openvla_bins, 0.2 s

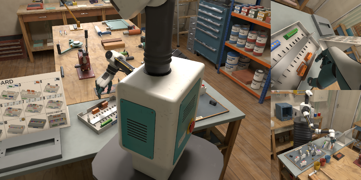R -184 26 1312, -15 75 64, -65 41 -64, 33, tips 15 13 125, 15 80 125, 7 43 74, -10 40 66, -21 39 60. Base. Camera 812, -1 -85 -53

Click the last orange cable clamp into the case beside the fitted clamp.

128 141 136 128 128 128 88 128 128 128 128 128 128 128 128 128 128 128 128 128 128 128 128 128 128
